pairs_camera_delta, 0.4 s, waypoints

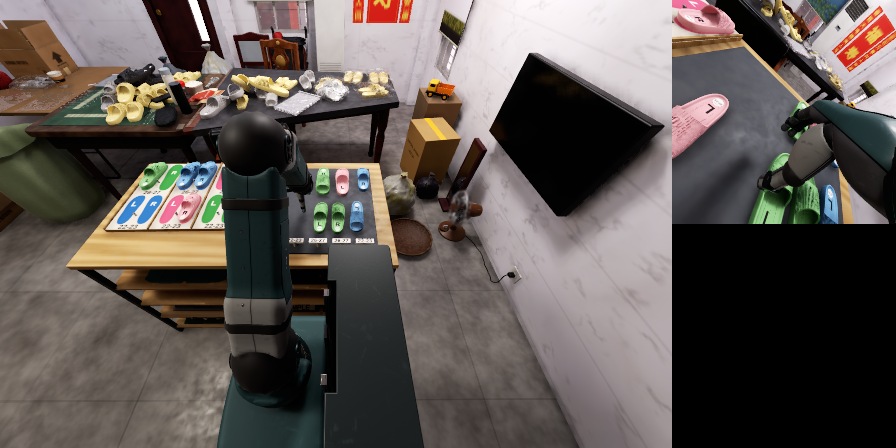R -120 -93 935, 0 61 79, 2 -79 61, 77, tips 15 1 124, 21 92 125, 4 93 125. Base. Head -90 50. Camera 746, 0 -64 -77

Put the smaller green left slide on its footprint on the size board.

position x=+0 y=+0 z=+0 rotation rx=+0.0 ry=+0.0 rz=+0.0 grip=+1 thumb thumb_x=+0 thumb_y=+0 thumb_z=+0 middle middle_x=+0 middle_y=+0 middle_z=+0 | base forward=-45 left=+0 turn_left=+0.1
